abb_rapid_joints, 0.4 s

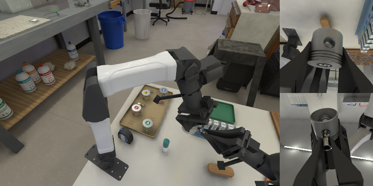R joints 32 -16 162 -73 40 9, 258 -17 206, 12 97 20, -99 14 -8, 15. L joints 45 2 82 75 67 -49, 266 43 214, -4 -50 -86, 99 -14 3, 51. Camera -89 42 651, 63 37 -68, 51 -86 0
T_ROB_R: MoveAbsJ [32.2,-16.4,161.6,-73.1,40.4,8.9], vmax, fine, tool0;
T_ROB_R: g_MoveTo 14.6;
T_ROB_L: MoveAbsJ [45.2,2.2,82.1,74.9,67.3,-49.0], vmax, fine, tool0;
T_ROB_L: g_MoveTo 51.2;

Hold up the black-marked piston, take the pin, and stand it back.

T_ROB_R: MoveAbsJ [32.6,-14.4,161.7,-76.4,40.9,9.6], vmax, fine, tool0;
T_ROB_R: g_MoveTo 3.9;
T_ROB_L: MoveAbsJ [45.2,2.2,82.1,74.9,67.4,-49.0], vmax, fine, tool0;
T_ROB_L: g_MoveTo 41.2;
